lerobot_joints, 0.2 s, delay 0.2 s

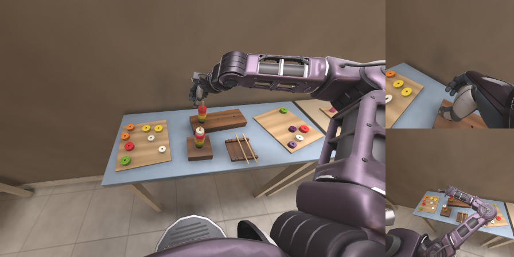R joints 111 53 -103 119 72 -57 83, 507 -101 1051, 2 37 -93, 100 -4 0, 31, tips 13 18 104, 20 61 105, 5 61 105, -8 34 55, -18 33 50. Torso joints 635. Base. Camera 127 -18 1352, 64 -13 -76, -20 -98 0
{"j1.pos": 111.0, "j2.pos": 53.5, "j3.pos": -102.5, "j4.pos": 118.6, "j5.pos": 72.4, "j6.pos": -57.2, "j7.pos": 82.7, "grip.pos": 38, "thumb_x.pos": 12.6, "thumb_y.pos": 17.8, "thumb_z.pos": 104.3, "index_x.pos": 19.9, "index_y.pos": 61.3, "index_z.pos": 105.1, "middle_x.pos": 4.9, "middle_y.pos": 61.4, "middle_z.pos": 105.1, "ring_x.pos": -8.1, "ring_y.pos": 34.0, "ring_z.pos": 55.0, "little_x.pos": -18.0, "little_y.pos": 32.9, "little_z.pos": 49.8, "t1.pos": 634.7, "forward.pos": 0.0, "left.pos": 0.0, "turn_left.pos": 0.0}

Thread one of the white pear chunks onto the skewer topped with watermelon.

{"j1.pos": 104.2, "j2.pos": 44.3, "j3.pos": -103.6, "j4.pos": 124.5, "j5.pos": 60.2, "j6.pos": -55.9, "j7.pos": 94.7, "grip.pos": 40, "thumb_x.pos": 12.7, "thumb_y.pos": 16.8, "thumb_z.pos": 104.3, "index_x.pos": 19.9, "index_y.pos": 61.4, "index_z.pos": 105.1, "middle_x.pos": 4.9, "middle_y.pos": 61.5, "middle_z.pos": 105.1, "ring_x.pos": -8.2, "ring_y.pos": 34.4, "ring_z.pos": 55.1, "little_x.pos": -17.4, "little_y.pos": 33.2, "little_z.pos": 49.8, "t1.pos": 634.9, "forward.pos": -0.1, "left.pos": 0.0, "turn_left.pos": 0.0}
